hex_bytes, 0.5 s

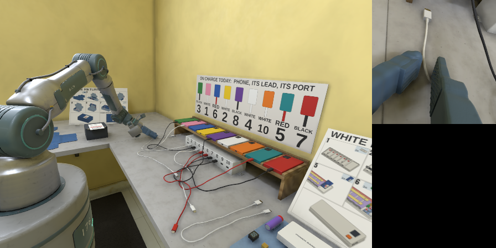R -181 407 1083, 83 55 10, 22 -16 -96, 17. Base. Camera 426, 1 28 96, 100 -4 0

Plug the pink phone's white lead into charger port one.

85170D6986BE8729F1AB9800800800
